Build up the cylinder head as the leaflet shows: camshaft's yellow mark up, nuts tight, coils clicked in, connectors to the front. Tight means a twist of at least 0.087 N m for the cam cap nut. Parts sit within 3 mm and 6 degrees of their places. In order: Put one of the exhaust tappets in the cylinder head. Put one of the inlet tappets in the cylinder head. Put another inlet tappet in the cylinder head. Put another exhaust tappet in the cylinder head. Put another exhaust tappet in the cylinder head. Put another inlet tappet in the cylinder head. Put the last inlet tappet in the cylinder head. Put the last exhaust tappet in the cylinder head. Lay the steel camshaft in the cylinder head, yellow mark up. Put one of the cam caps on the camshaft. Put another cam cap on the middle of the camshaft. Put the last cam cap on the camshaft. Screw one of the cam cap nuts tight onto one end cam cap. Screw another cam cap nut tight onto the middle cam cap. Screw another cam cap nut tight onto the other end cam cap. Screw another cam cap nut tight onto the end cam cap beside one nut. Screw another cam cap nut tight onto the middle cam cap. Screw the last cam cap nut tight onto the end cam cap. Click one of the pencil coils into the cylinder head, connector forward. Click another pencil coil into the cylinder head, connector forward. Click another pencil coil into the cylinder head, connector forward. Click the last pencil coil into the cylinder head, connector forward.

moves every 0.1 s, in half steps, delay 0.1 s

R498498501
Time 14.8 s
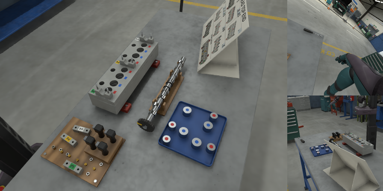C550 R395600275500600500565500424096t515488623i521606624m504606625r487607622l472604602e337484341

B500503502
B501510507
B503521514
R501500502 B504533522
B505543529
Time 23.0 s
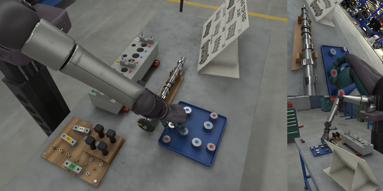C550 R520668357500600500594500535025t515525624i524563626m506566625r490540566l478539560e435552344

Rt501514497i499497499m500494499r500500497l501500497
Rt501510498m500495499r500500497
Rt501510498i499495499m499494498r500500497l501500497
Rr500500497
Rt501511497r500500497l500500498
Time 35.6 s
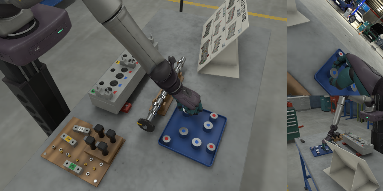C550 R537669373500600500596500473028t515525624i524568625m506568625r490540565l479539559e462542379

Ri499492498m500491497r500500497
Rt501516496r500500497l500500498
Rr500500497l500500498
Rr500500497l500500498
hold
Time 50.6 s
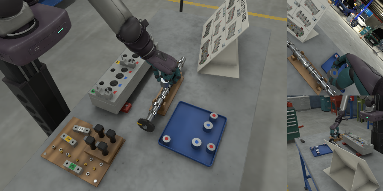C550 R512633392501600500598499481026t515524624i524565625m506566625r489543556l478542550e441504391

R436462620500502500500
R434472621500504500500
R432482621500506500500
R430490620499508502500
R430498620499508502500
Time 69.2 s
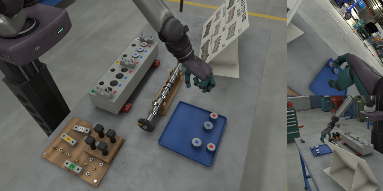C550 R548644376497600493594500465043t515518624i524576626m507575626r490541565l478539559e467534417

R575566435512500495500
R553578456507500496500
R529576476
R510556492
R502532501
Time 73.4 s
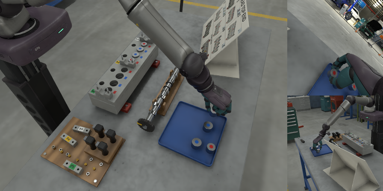C550 R559656367500600500594499466022t515526624i524562625m506563625r490542556l478542551e471545407

R399426556t501517495m500492497
R389434562t501518495i498491497
R386438564
R385440563i499491497
R385442563
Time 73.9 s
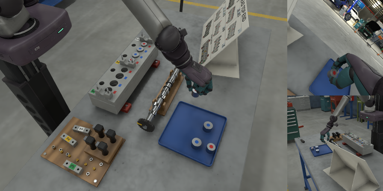C550 R538641379501600499594499465021t515526624i523562625m507563625r490543556l478542551e457518405

R383444563
R380450564
R380458566501502502500
R378468566501504502500e429440511
R377476567502508501500e434448514
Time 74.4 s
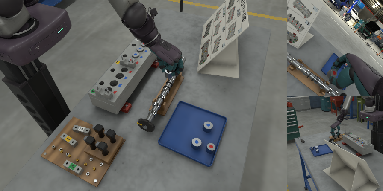C550 R512629395500600500594499465021t515526624i524562625m507563625r490543556l478542551e441501407

R375484567500510500500e440456517
R373492568500510500500e448464526
R375500569499510502500
R375506567501510502500
R390528558501510502500
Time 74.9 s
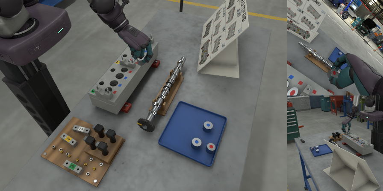C550 R488627408501600500591499459021t515526624i524562625m507563625r490543556l478542551e430493411

R416560544
R447582530
R473582516
R488560507
hold
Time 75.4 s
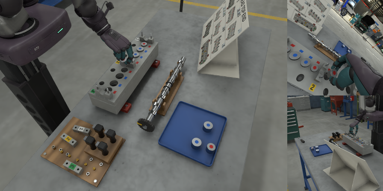C550 R474640416500600500589500455021t515526624i524562625m507563625r490543556l478542551e444503412

hold
R496500499
hold
hold
hold
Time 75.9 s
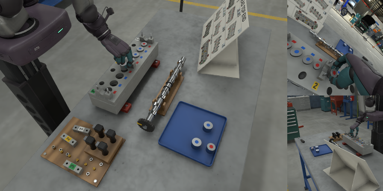C550 R474643417500600500590500455021t515526624i524562625m507563625r490543556l478542551e446505412

R499500498
R499502496
R499506496
R497510497
R497512497
R498512499
R498512499
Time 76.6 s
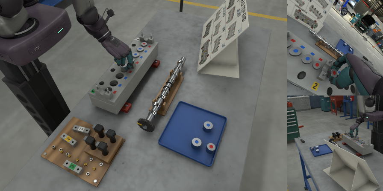C550 R474645416500600500590500455021t515526624i524562625m507563625r490543556l478542551e448507411

R498510499
R498510499
R498510499
R496508499
hold
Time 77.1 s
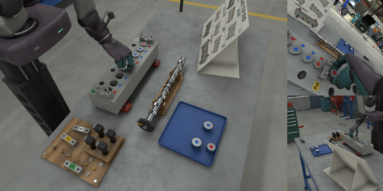C550 R474648416500600500589500455021t515526624i524562625m507563625r490543556l478542551e451510411

hold
hold
Rt501509498i499496499m500496499
Rt499500500i500499500m500499500
Rt500498500i500502500m500502500
Rt500496500i500504500m500504500
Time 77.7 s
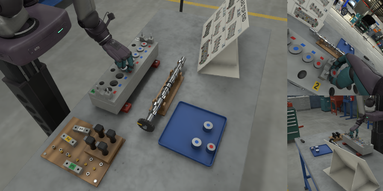C550 R474648416500600500589500455024t515524625i524563626m507564626r490543556l478542551e451510411

Rt500491499i500513499m500512499r500499502l500499501
Rt500491500i500512500m500511500r501497503l500500503
Rt500496500i500508500m500507500r500498506l500499503
Rr500499504l501498506
hold
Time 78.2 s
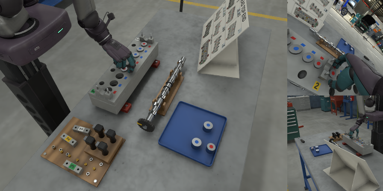C550 R474648416500600500590500455044t515516624i524576625m507576626r490540560l478541554e451510411

Rr500500502l500500503
R498498499r500500502l500500502
Rr500500502
R498484499r500500502
R498460499r500500502l501500501
R505432489t500498500i500502500m500503500r500500502
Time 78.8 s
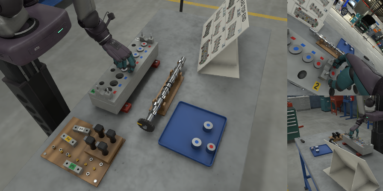C550 R474647416500600500590500455044t515517624i524576625m507576626r490540564l478539559e449507411

R520414472
R541422446
R561450423
R576478406
R584494398
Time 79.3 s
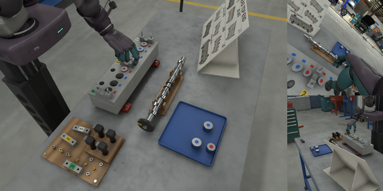C550 R484633405500600500590500455048t515515624i524578625m507579626r490540566l479539560e435496408

R585500394
R585502394
R582506397499504498500
R579510401499512498500
R575516408499522498500
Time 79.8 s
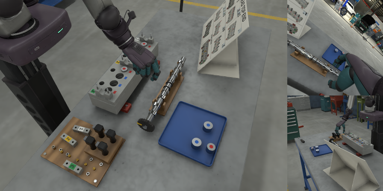C550 R502634383500600500589500453048t515515624i524578625m507579626r490540566l479539560e440502399

R572520411500532500500
R567522416500540500500
R567524418500544500500
R566524420499544498500
R571524417499544498500e593654658
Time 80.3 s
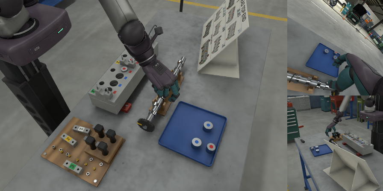C550 R515639366499600501574502433048t515515624i524578625m507579626r490540566l479539560e457516416

R575524416497544497500e582682637
R578524415497546497500
R573526418498546499500
R560528427498548499500
R549538436498542499500
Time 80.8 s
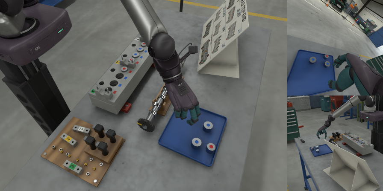C550 R532645348500600501549501413048t515515624i524578625m507579626r490540566l479539560e471554433

R543556447498532499500
R534570455498520499500
R520574470
R508560486
R501534496
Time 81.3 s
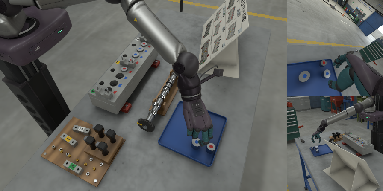C550 R540658338499600500531500405048t515515624i524578625m507579626r490540566l479539560e474574425

R498514499
R496502499501500498500
hold
hold
R499516498
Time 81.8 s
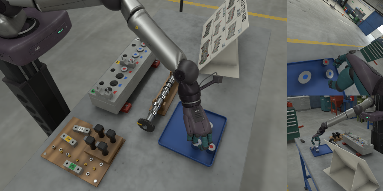C550 R540661338500600500531500405048t515515624i524578625m507579626r490540566l479539560e474576425

R499532498e498534491
R497544497
R497540497
R497526497
hold
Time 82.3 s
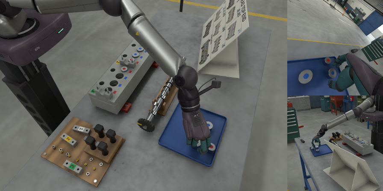C550 R540668338500600500531500405048t515515624i524578625m507579626r490540566l479539560e473582423

R498502499
Rt500506500i500495500m500494500
hold
Ri500495500m500494500
Rt500504500i500495500m500494500
